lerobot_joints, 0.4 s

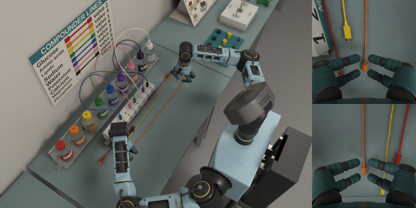R joints 54 66 -53 99 77 -96 30, 469 -360 39, -1 0 -100, 100 -3 -1, 13, tips 19 -15 109, 19 15 109, -19 15 109, -19 -15 109. L joints 60 38 -60 99 68 -103 51, 486 165 37, 0 0 -100, -100 2 0, 14, tips 19 15 109, 19 -15 109, -19 -15 109, -19 15 109. Torso joints 662. Base. Camera 74 569 1281, 29 -48 -83, -85 -53 1
{"right_j1.pos": 54.5, "right_j2.pos": 66.2, "right_j3.pos": -53.3, "right_j4.pos": 99.3, "right_j5.pos": 77.3, "right_j6.pos": -95.7, "right_j7.pos": 29.7, "right_grip.pos": 12, "right_thumb_x.pos": 18.6, "right_thumb_y.pos": -14.7, "right_thumb_z.pos": 108.6, "right_index_x.pos": 18.6, "right_index_y.pos": 14.9, "right_index_z.pos": 109.2, "right_middle_x.pos": -18.6, "right_middle_y.pos": 14.9, "right_middle_z.pos": 108.8, "right_ring_x.pos": -18.6, "right_ring_y.pos": -14.7, "right_ring_z.pos": 109.0, "left_j1.pos": 60.3, "left_j2.pos": 37.9, "left_j3.pos": -59.6, "left_j4.pos": 98.7, "left_j5.pos": 68.1, "left_j6.pos": -103.3, "left_j7.pos": 50.5, "left_grip.pos": 12, "left_thumb_x.pos": 18.6, "left_thumb_y.pos": 15.1, "left_thumb_z.pos": 109.1, "left_index_x.pos": 18.6, "left_index_y.pos": -14.7, "left_index_z.pos": 109.3, "left_middle_x.pos": -18.6, "left_middle_y.pos": -15.1, "left_middle_z.pos": 109.0, "left_ring_x.pos": -18.6, "left_ring_y.pos": 15.1, "left_ring_z.pos": 109.0, "t1.pos": 661.7, "forward.pos": 0.0, "left.pos": 0.0, "turn_left.pos": 0.0}

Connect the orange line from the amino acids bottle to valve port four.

{"right_j1.pos": 53.2, "right_j2.pos": 65.9, "right_j3.pos": -54.0, "right_j4.pos": 98.6, "right_j5.pos": 76.5, "right_j6.pos": -93.9, "right_j7.pos": 29.4, "right_grip.pos": 13, "right_thumb_x.pos": 18.6, "right_thumb_y.pos": -15.1, "right_thumb_z.pos": 108.5, "right_index_x.pos": 18.6, "right_index_y.pos": 15.4, "right_index_z.pos": 108.6, "right_middle_x.pos": -18.6, "right_middle_y.pos": 15.5, "right_middle_z.pos": 109.5, "right_ring_x.pos": -18.6, "right_ring_y.pos": -14.6, "right_ring_z.pos": 109.2, "left_j1.pos": 59.0, "left_j2.pos": 38.0, "left_j3.pos": -60.2, "left_j4.pos": 98.5, "left_j5.pos": 67.1, "left_j6.pos": -101.7, "left_j7.pos": 50.3, "left_grip.pos": 13, "left_thumb_x.pos": 18.6, "left_thumb_y.pos": 14.9, "left_thumb_z.pos": 109.3, "left_index_x.pos": 18.6, "left_index_y.pos": -15.1, "left_index_z.pos": 109.4, "left_middle_x.pos": -18.6, "left_middle_y.pos": -15.0, "left_middle_z.pos": 109.1, "left_ring_x.pos": -18.6, "left_ring_y.pos": 15.0, "left_ring_z.pos": 109.1, "t1.pos": 661.6, "forward.pos": -0.1, "left.pos": -0.3, "turn_left.pos": 0.0}
